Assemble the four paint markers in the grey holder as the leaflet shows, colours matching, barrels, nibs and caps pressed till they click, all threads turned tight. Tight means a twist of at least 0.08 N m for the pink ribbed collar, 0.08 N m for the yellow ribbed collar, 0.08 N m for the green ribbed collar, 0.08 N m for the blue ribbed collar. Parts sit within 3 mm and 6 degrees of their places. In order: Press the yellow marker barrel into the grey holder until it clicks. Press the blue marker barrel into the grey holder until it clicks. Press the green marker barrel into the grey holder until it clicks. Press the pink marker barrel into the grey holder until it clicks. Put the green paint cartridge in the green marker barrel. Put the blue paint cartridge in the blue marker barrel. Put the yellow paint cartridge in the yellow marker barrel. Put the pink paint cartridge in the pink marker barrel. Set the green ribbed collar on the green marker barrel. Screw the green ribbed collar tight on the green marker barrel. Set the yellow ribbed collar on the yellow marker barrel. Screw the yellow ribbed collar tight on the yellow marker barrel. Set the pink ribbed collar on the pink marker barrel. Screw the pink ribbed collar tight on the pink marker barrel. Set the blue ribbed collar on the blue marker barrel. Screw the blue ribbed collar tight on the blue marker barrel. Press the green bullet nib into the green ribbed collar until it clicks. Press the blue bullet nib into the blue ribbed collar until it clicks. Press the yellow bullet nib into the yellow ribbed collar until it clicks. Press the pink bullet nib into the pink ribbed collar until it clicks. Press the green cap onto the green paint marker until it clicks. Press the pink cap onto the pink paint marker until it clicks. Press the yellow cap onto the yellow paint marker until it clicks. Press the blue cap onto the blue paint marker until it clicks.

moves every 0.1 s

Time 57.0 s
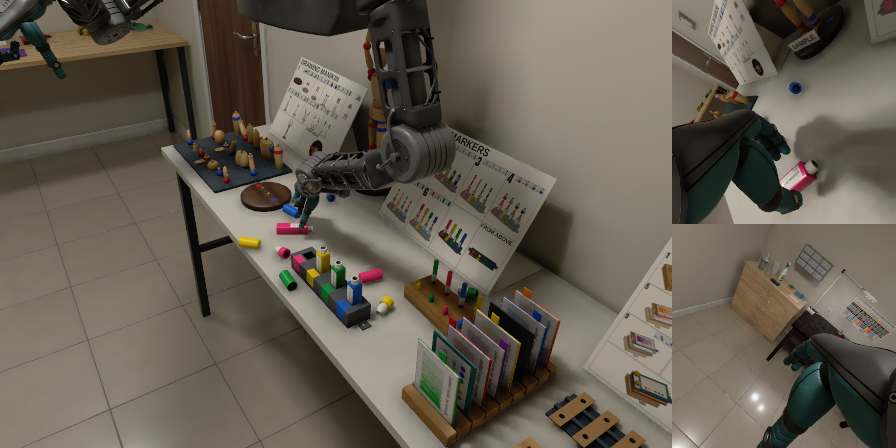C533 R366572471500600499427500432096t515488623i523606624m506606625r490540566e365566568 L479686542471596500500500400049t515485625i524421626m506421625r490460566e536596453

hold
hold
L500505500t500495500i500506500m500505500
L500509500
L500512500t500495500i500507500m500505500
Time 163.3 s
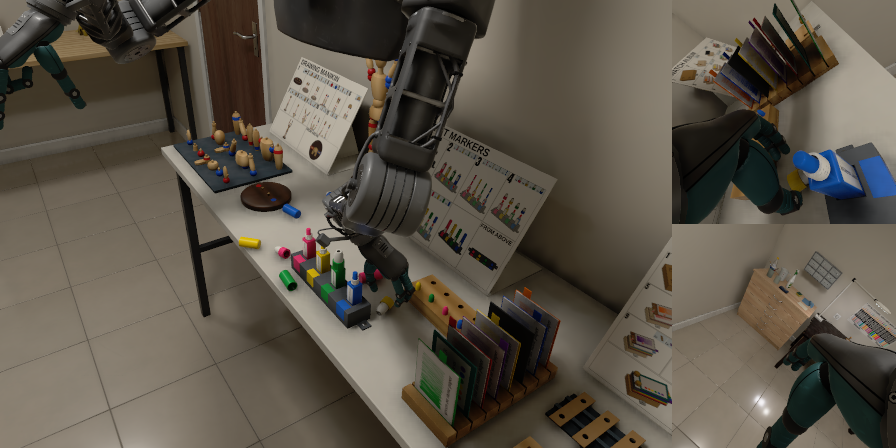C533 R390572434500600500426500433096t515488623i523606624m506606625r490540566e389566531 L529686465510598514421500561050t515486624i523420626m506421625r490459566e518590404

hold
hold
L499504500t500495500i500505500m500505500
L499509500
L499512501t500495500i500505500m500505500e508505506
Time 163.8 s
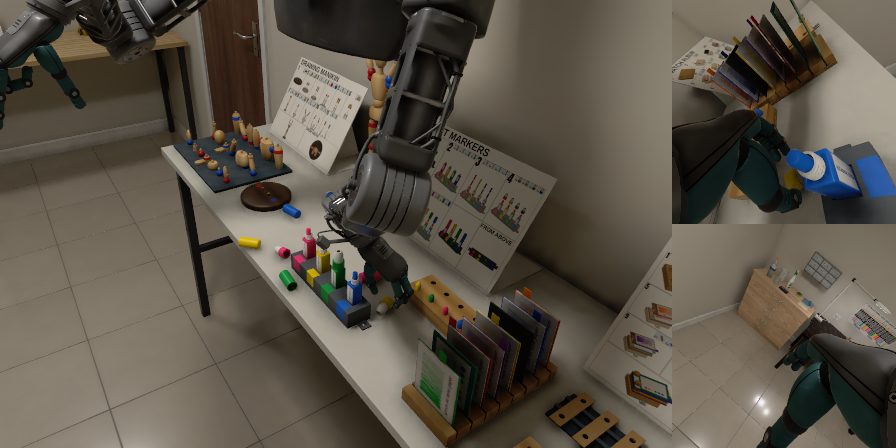C533 R389572434500600499426500433096t515488623i523606624m506606625r490540566e389566531 L529688465510599514421500561043t515482624i523424626m506424625r490459566e518591405

L500513501t500496500i500505500m500504500e513507507
L501512500i500505500m500504500e510506506
L499509500t500497500i500505500m500504500
L499505500t500497500i500506500m500504500
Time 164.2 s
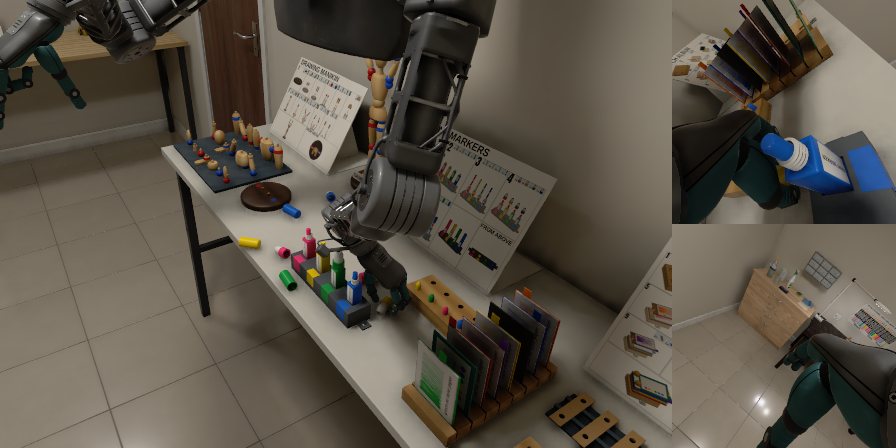C533 R390572434500600500426500433096t515488623i523606624m506606625r490540566e389566531 L529693465510599514421500561034t515478624i523430626m506429625r490459566e522593407

L500502500501500500500t500497500i500506500m500504500
Lt500497500i500506500m500504500
Lt500497500i500506499m500504500
Lt500496500i500506499m500504500
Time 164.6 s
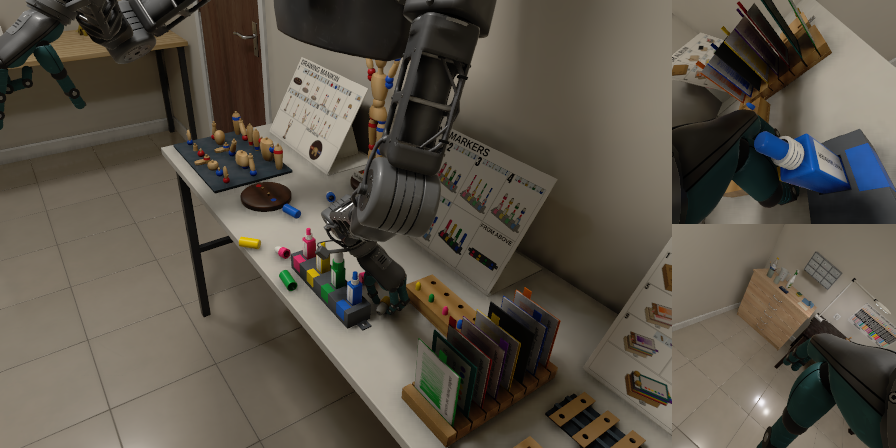C533 R389572434500600499426500433096t515488623i523606624m506606625r490540566e389566531 L529693465510598515421499561024t515475624i523437625m506434625r490459566e522593407

Lt500496500i500505500m500504500
Lt500501500i500499500m500504500
L500499500t500497500i500501500m500501500
L500494500t501490498i499503499m500503499r500500498
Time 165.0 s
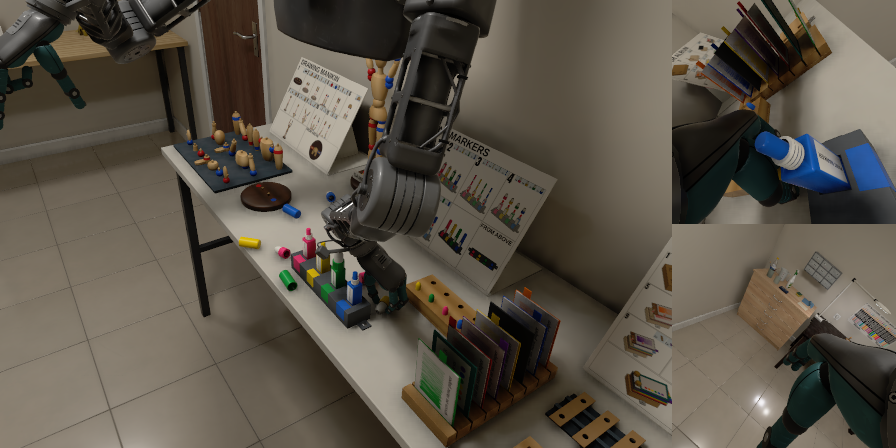C533 R389572434500600499426500433096t515488623i523606624m506606625r490540566e389566531 L529693465510598515421499561022t515475625i524439625m506437625r490459566e522593407

L500487501t501483496i499507498m500505498r500500497
L500481502498496501500t501482495i499508497m500507497
L501477504497492502500t501482495i499510497m499509496r500500497
L500475507495486503500r500500497
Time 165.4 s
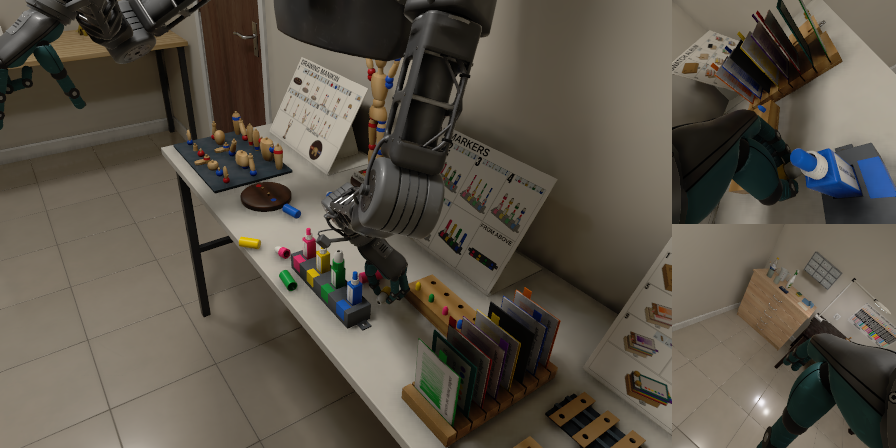C533 R389572434500600499426500433096t515488623i523606624m506606625r490540566e389566531 L529685466508599513417499556019t515472624i524440625m506437625r490459563e523592404

L496473510492479504500
L492472513489473504500r500500497
L489473514486469504500
L485475514484466502500e501504507
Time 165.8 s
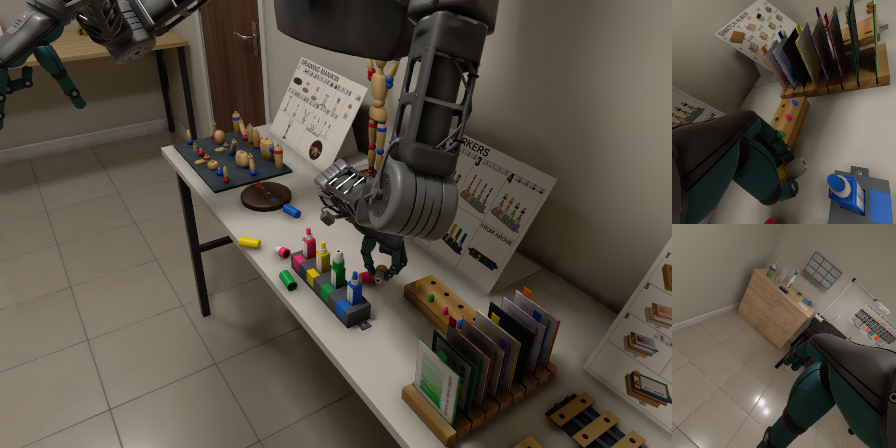C533 R390572434500600499426500433096t515488623i523606624m506606625r490540566e389566531 L525673470499600498402500521019t515473624i524441625m506437625r490459559e527592403

L482477515482465501500m500508497r500499497e498505510
L480480514481464498500e499507514
L482482514482464495500
L480484512482464493500r500499499
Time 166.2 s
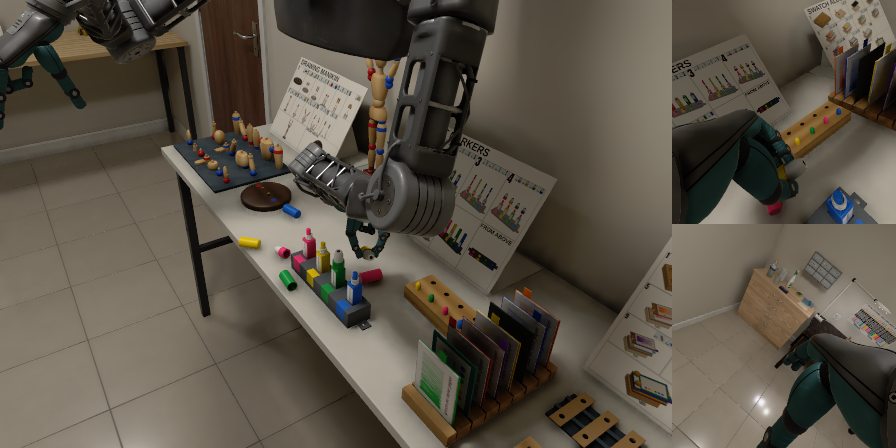C533 R390572434500600500426500433096t515488623i523606624m506606625r490540566e389566531 L518664476510596473406501467018t515473624i524441625m506437625r490458556e527595409

L479486511482464491500
L478488510483464488500
L478490509485463485500
L479491507487463483500
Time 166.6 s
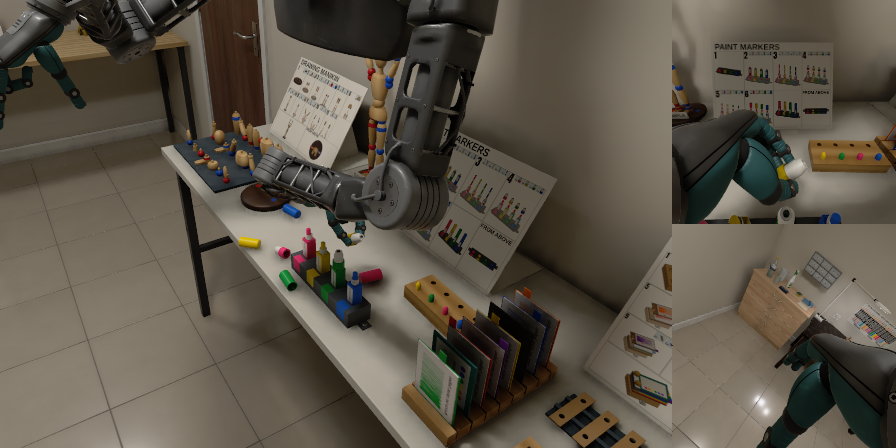C533 R389572435500600500426500433096t515488623i523606624m506606625r490540566e389566531 L509658480545582465438501422018t515473624i524441625m506437625r490458556e526598416

L480493506489464481500
L480496505492464480500
L480497504495463479500
L482499502499464477500
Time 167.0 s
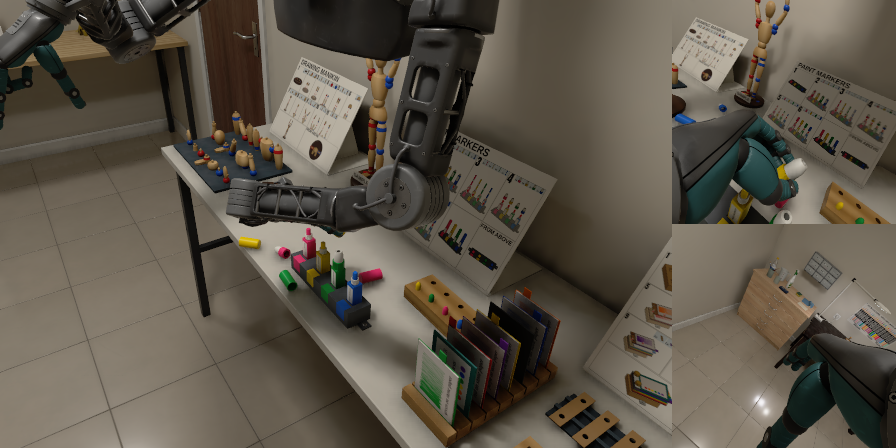C533 R389572435500600499426500433096t515488623i523606624m506606625r490540566e389566531 L503655483577562486482500402018t515473624i524441625m506437625r490458556e529599419

L484502501502464477500
L486504501504464477500
L488507500507465478500
L491511499509468481500
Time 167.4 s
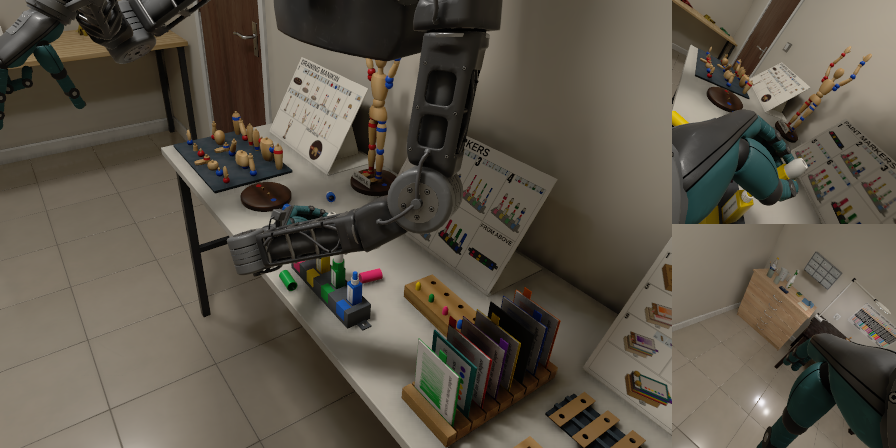C533 R389572434500600499426500433096t515488623i523606624m506606625r490540566e389566531 L495655486587526541543500410018t515473624i524441625m506437625r490458556e536601422

L494513499510472485500
L497514499509477489500
L499515499507483492500
L500515499505490495500
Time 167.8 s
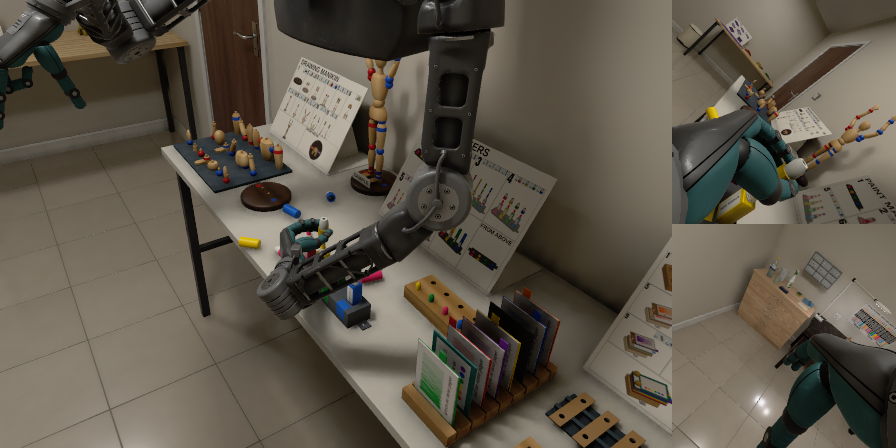C533 R390572434500600499426500433096t515488623i523606624m506606625r490540566e389566531 L493660486570503572572500430018t515473624i524441625m506437625r490458556e542602427

L500512500502495498500
L500507500
hold
hold
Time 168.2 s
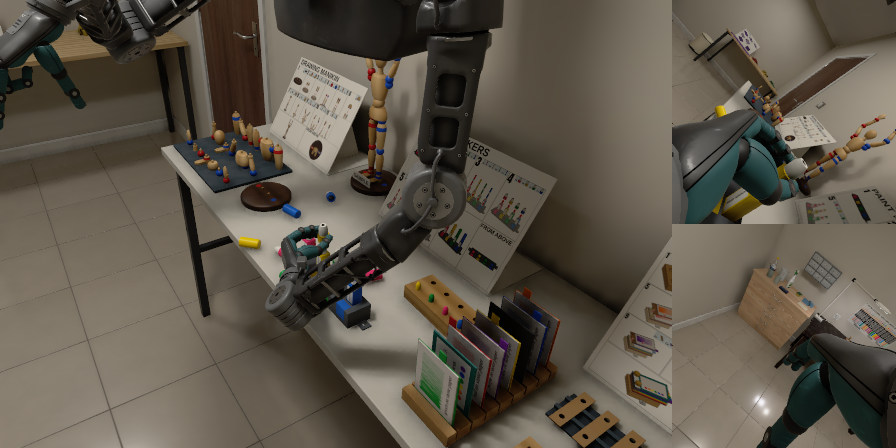C533 R389572434500600499426500433096t515488623i523606624m506606625r490540566e389566531 L492663486566500575575500434018t515473624i524441625m506437625r490458556e540603429

hold
L500501500
L499501500499500500500
L499501501
L500502502498500501500
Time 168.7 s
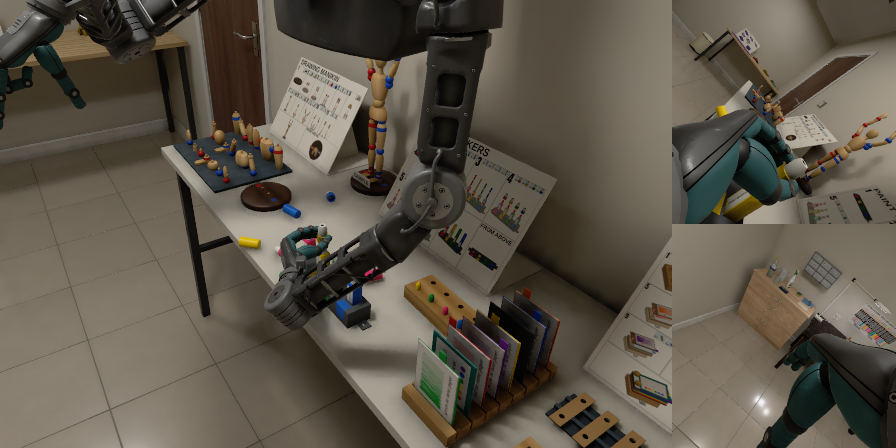C533 R389572434500600499426500433096t515488623i523606624m506606625r490540566e389566531 L492664486566501575575499434018t515473624i524441625m506437625r490458556e540603429

L500504502496500503500
L501506501494500505500
L501506501494500506500
L502506502495500505500
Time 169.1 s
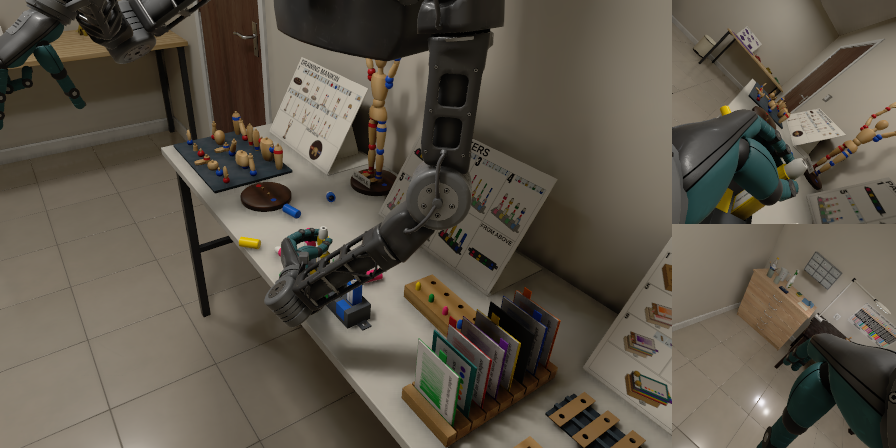C533 R390572434500600499426500433096t515488623i523606624m506606625r490540566e389566531 L492666487566511574575499434018t515473624i524441625m506437625r490458556e542602428

L501505501495500504500e506499494
L500503501495500504500
L500502500497500503500
L501503500
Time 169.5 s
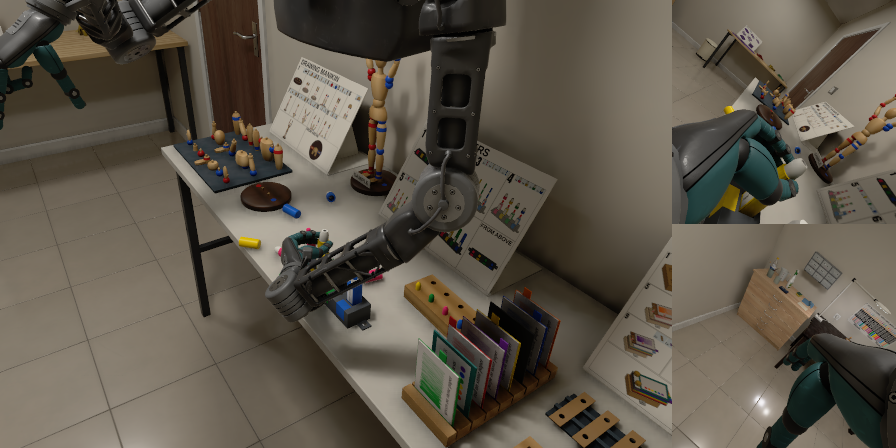C533 R389572434500600499426500433096t515488623i523606624m506606625r490540566e389567531 L493668488565519573575499434018t515473624i524441625m506437625r490458556e544602427

hold
L499501499
L498501498500500499500
L497501497501500498500
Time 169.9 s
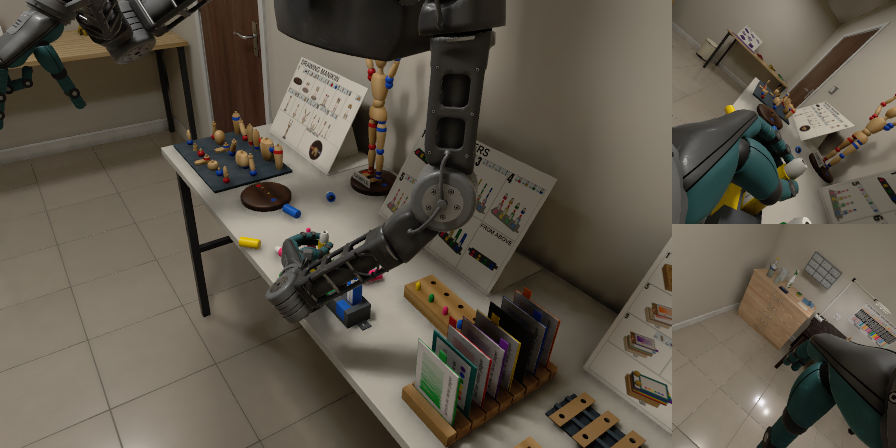C533 R390572434500600499426500433096t515488623i523606624m506606625r490540566e389567531 L492669487565519573575499434019t515473624i524441625m506437625r490458556e543602427

L498501497504500497500
L499502498506500495500
L499502500507500494500
L499502500507500494500
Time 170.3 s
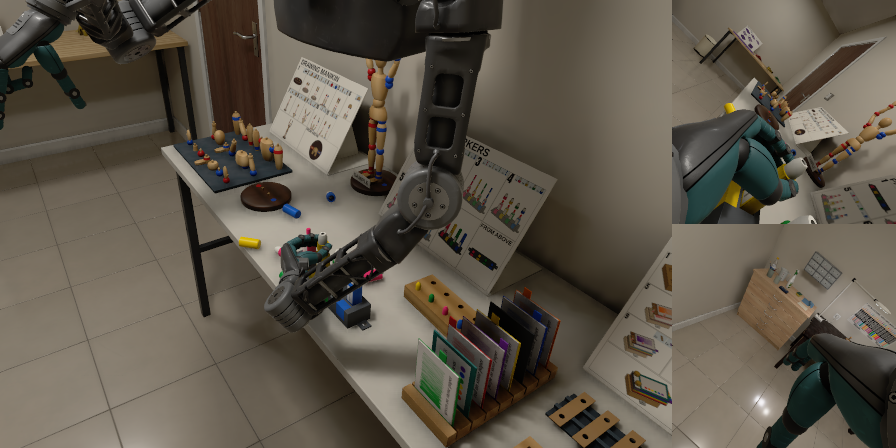C533 R390572434500600500426500433096t515488623i523606624m506606625r490540566e389567531 L492669487566508574575499434019t515473624i524441625m506437625r490458556e537603429

L500502500505500496500
L500501501
hold
hold
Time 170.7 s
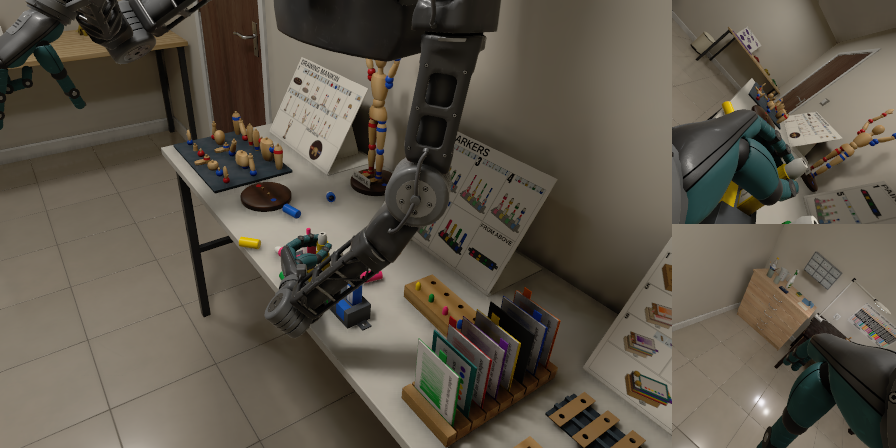C533 R389572434500600499426500433096t515488623i523606624m506606625r490540566e389566531 L492669487567503575575499433019t515473624i524441625m506438625r490458556e534603431

L500500500t501491498i499505499m500504499
L499500499t499500500i500501500m500501500
Lt500502500i500498500m500498500
L499499499t500504500i500496500m500496500
L496499495t500509499i501486499m500489499r500501502
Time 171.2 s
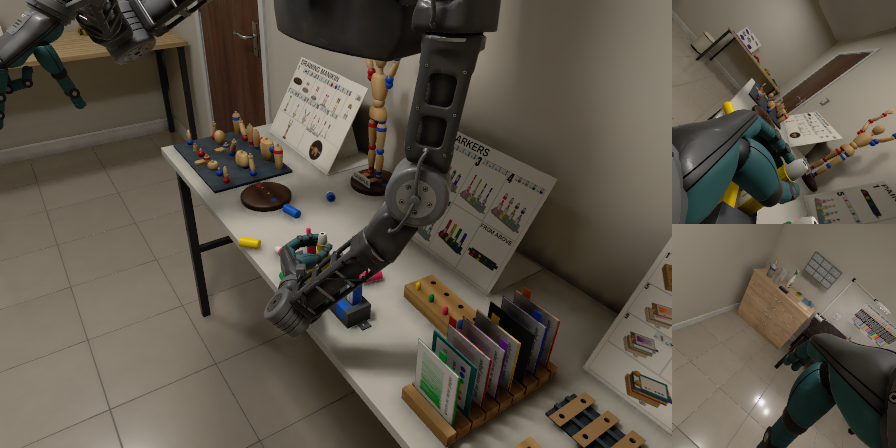C533 R390572434500600499426500433096t515488623i523606624m506606625r490540566e389567531 L492669486567503575575499433026t515476625i524437626m506434625r490458556e534603431

L492499491t500512500i500483500m500487500r500501505
L489499488t500506500i499488500r500502506
L489498487499499501500i499495500r500502506
L492493489497497502500r500501505
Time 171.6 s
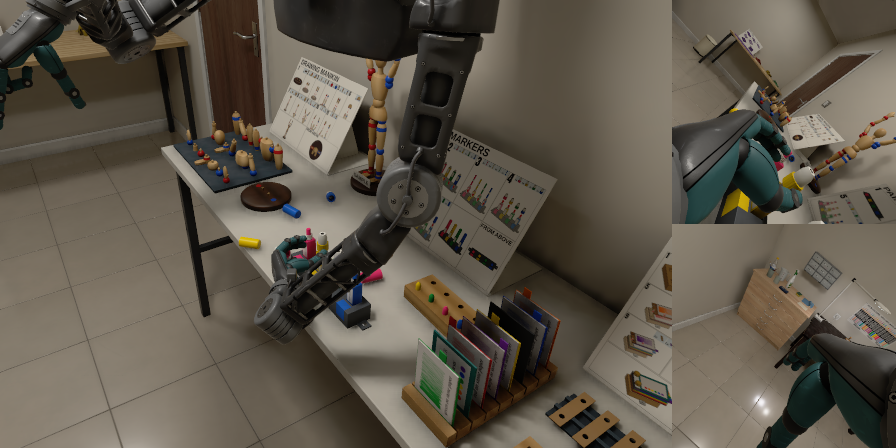C533 R389572434500600499426500433096t515488623i523606624m506606625r490540566e389567531 L487668481566505575576499434046t515484624i524423625m506423625r490460563e530602429

L496486492495494504500
L499482495492490506500
L500480496489486508500r500500501
L502479498485483509500e563488487
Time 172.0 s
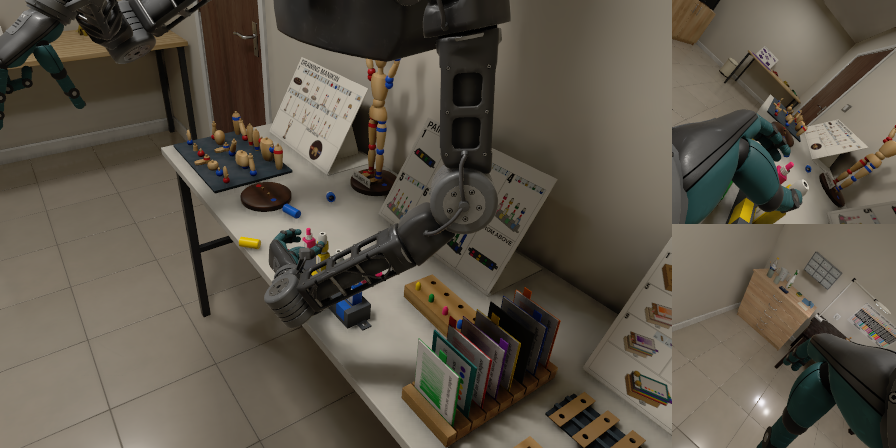C533 R389572434500600499426500433096t515488623i523606624m506606625r490540566e389567531 L485661479551522583585499448046t515484624i524423625m506423625r490460566e550601423

L504478500482480509500
L506478502479478509500
L509479505475475508500
L508481506475475506500
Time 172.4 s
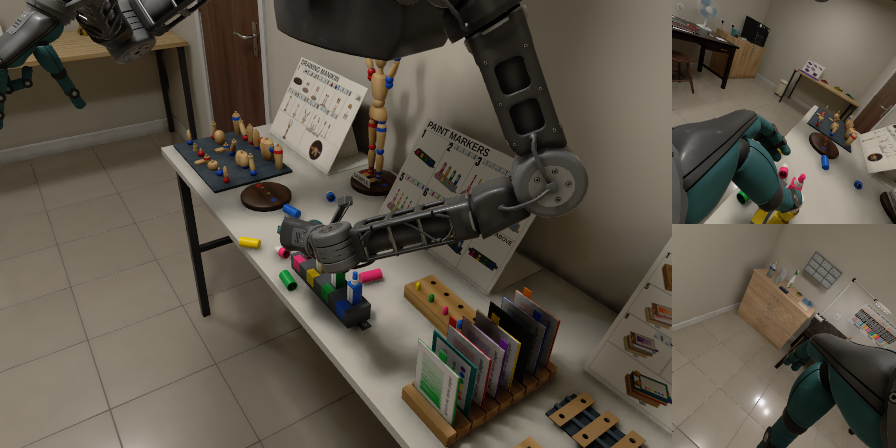C533 R390572434500600499426500433096t515488623i523606624m506606625r490540566e390566531 L487653480517556581598498481046t515484624i524423625m506423625r490460566e579591420

L507486507479480504500e540475502
L504489507483484503500e530482512
L504490507484485502500
L505493509484484500500
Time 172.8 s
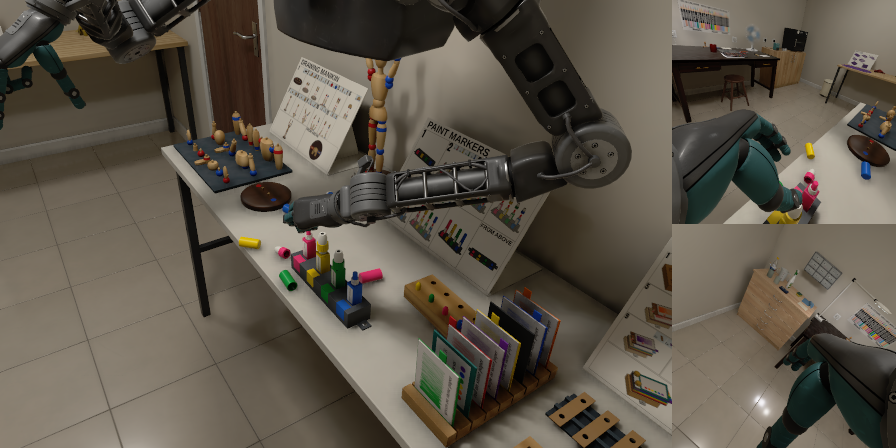C533 R390572434500600499426500433096t515488623i523606624m506606625r490540566e390566531 L489648482495576565600501506046t515484624i524423625m506423625r490460566e595582427

L505495509483483498500
L505496507481482496500
L506499506483484495500
L506502506487488495500
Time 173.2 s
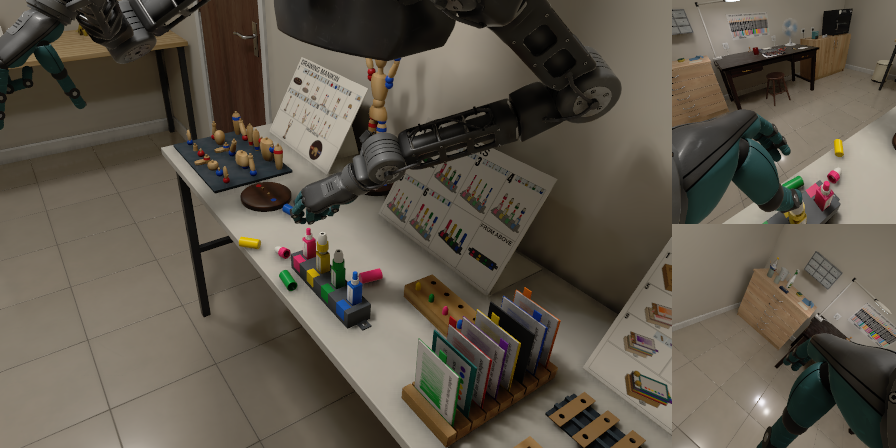C533 R390572435500600499426500433096t515488623i523606624m506606625r490540566e389566531 L490647484486589543595501531046t515484624i524423625m506423625r490460566e603571464

L504502504489490496500e492473558
L503502505490491495500e489475548
L503502506491491495500e492483529
L503502505491491496500e498493510
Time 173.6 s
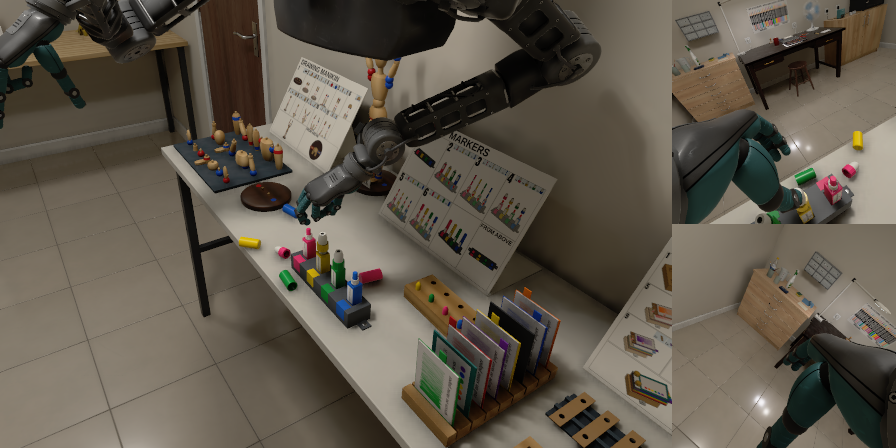C533 R389572435500600499426500433096t515488623i523606624m506606625r490540566e390566531 L492648486487595528590500544046t515484624i524423625m506423625r490460566e600561484

L503503504490490495500e498498506
L502506505488488493500e492499512
L501508506487487492500e486500517
L501511504488488493500e484504515
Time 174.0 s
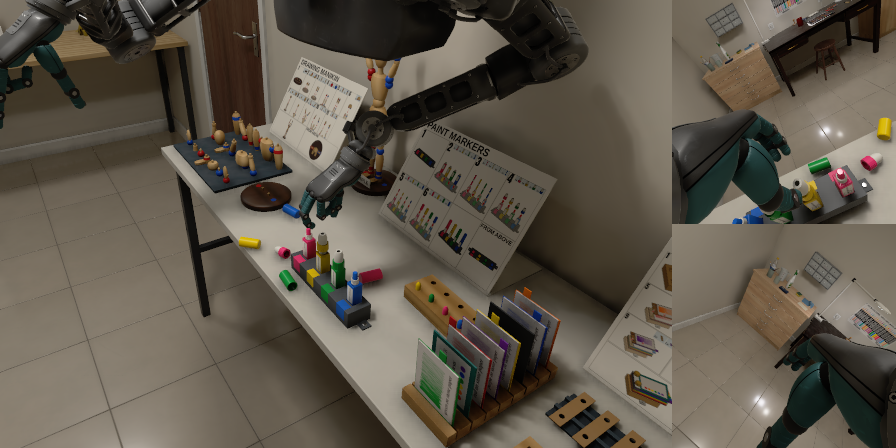C533 R389572434500600499426500433096t515488623i523606624m506606625r490540566e389566531 L493651487493599509581500559046t515484624i524423625m506423625r490460566e597560488

L501515503490489493500e484510510
L500515502493492495500e487514502
L499513500496496497500e492514496
L500509499e497509496
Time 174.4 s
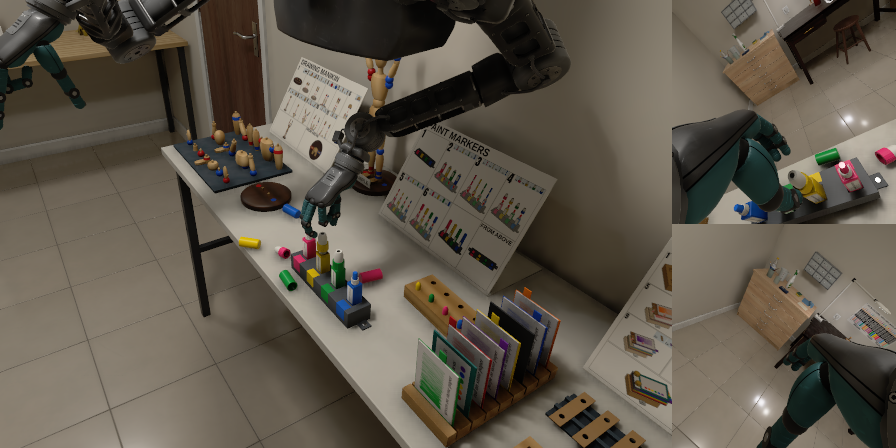C533 R389572434500600499426500433096t515488623i523606624m506606625r490540566e390566531 L493658487499600500574501567046t515484624i524423625m506423625r490460566e592565490

L501504500e499504498
hold
hold
L500501500t500499500i500501500m500501500
L500506500t500495500i500505500m500505500e499506496
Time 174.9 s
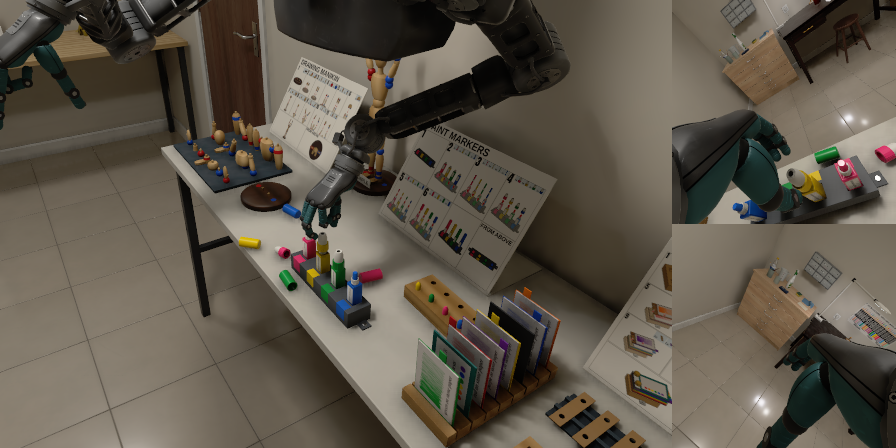C533 R389572434500600499426500433096t515488623i523606624m506606625r490540566e389566531 L493658487499600500574501567046t515484624i524423625m506423625r490460566e591566489

L500511500e498512490
L499516500t500495500i500505500m500505500e497516486
L499518500t500496500i500505500m500505500e496519483
L500517500t500496500i500505500m500505500e496517485
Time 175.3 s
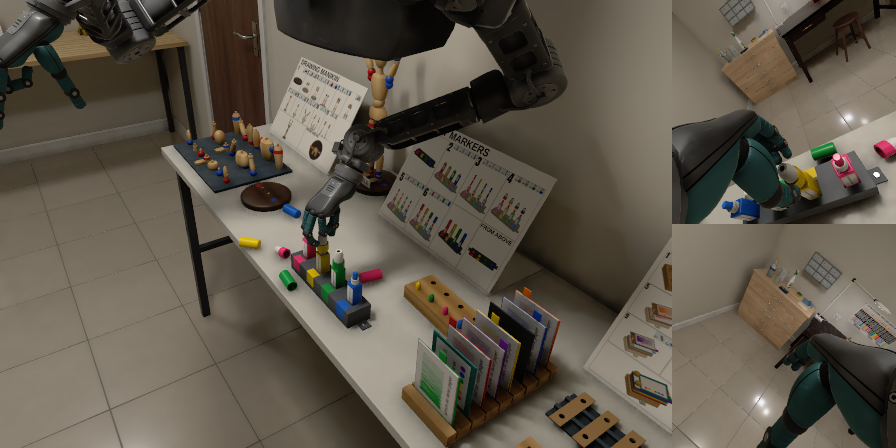C533 R389572434500600499426500433096t515488623i523606624m506606625r490540566e389566531 L493665488499600500574501567034t515478625i524429625m506429625r490460566e590573484

L501514499500499500500t500496500i500505500m500505500e496512489
L500508500t500495500i500505500m500505500e497506494
Lt500495500i500505500m500505500
Lt500495500i500505500m500505500
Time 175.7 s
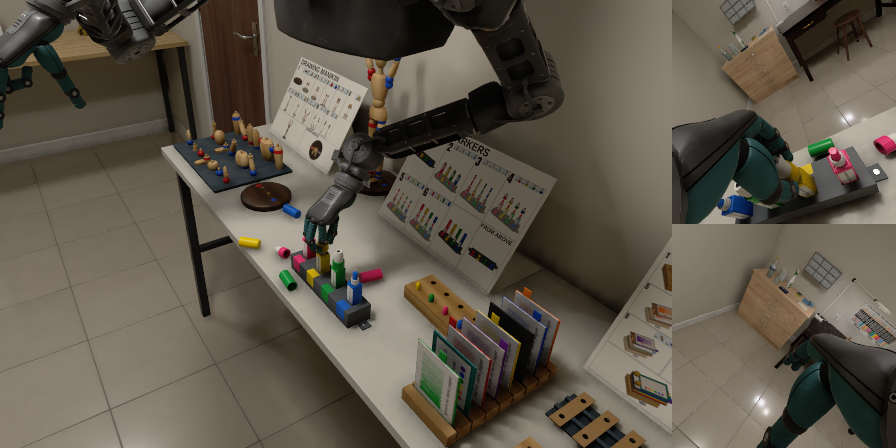C533 R389572434500600499426500433096t515488623i523606624m506606625r490540566e390566531 L493668487499600500574501568022t516473625i524436625m506435625r490460566e589576481

Lt499495500i500505500m500505500
Lt500497499i500502499m500501499
L501500500500502500500t500490497i499504498m500504498r500499498
L501500500500508500500t501483495i498506498m500506497r500500497e505506485
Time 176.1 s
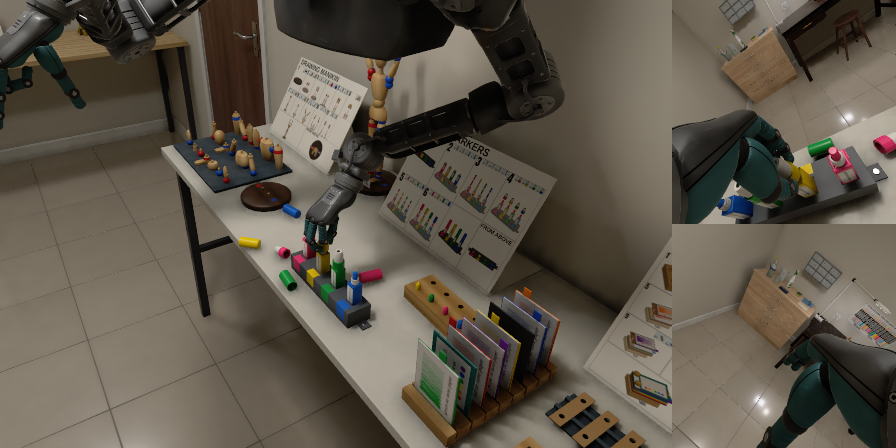C533 R389572434500600499426500433096t515488623i523606624m506606625r490540566e390566531 L493668487499600500575501567019t515472625i524437625m506437625r490460565e589576481

L500500500500516500500t501483495i498508498m500508497r500500497
L499500499500527500500t501483495i499509498m500509497r500500497
L500501500500535500500r500500497e512511456
L500501499500543500500i499509497r500500497
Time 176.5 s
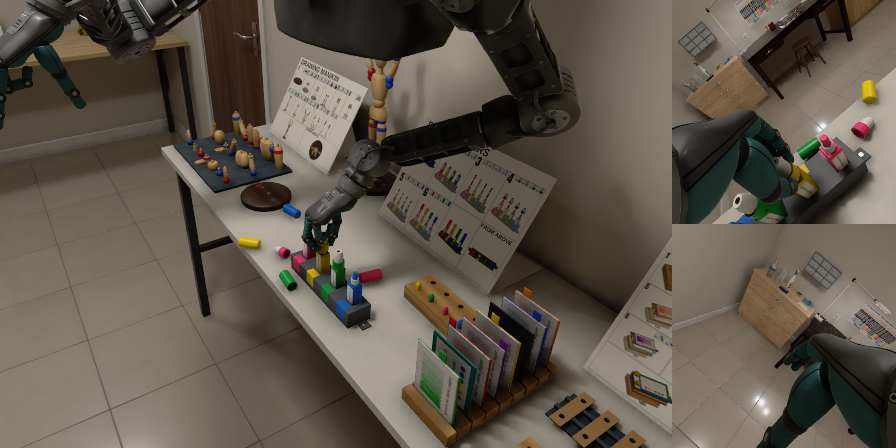C533 R389572435500600500426500433096t515488623i523606624m506606625r490540566e389566531 L493669488499600500594501535018t516470624i524438626m506437625r490460561e593580467

L499500499500548500500r500499497e496523419
L499500499501548500500
L500501499501546500500r500499497
L501501499501545499500e467512432
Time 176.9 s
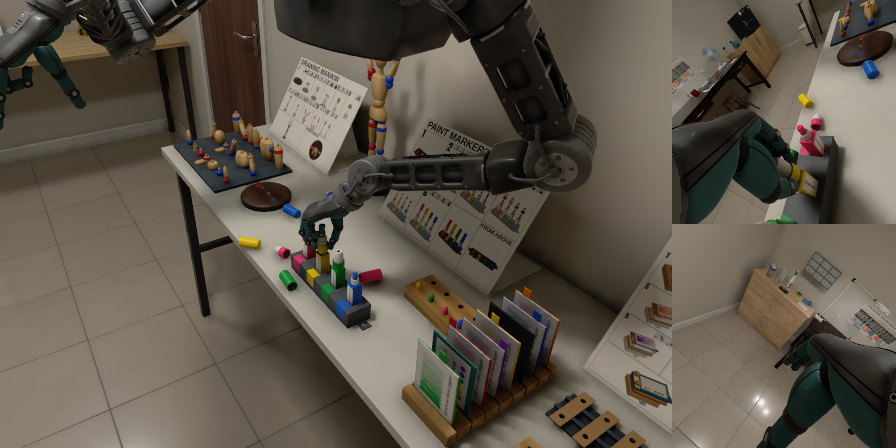C533 R390572434500600500426500433096t515488623i523606624m506606625r490540566e389566531 L493669488498600499594501465017t516471624i524438625m507438625r490459558e587589432

L501502499500546499500e466508450
L500501500501546499500r500499499e459507456
L500501500501545499500
L499501499501546499500
